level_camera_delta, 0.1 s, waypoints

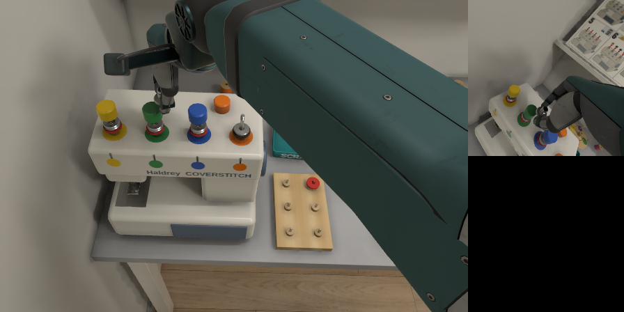R -86 368 360, -19 98 -3, -28 -2 96, 12, tips 16 27 124, 15 63 125, 7 44 69. Base. Camera 687, 3 82 57, 100 -4 0

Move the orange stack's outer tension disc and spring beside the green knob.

R482515499500500501488t500504499i501496499m500500501 B500500500
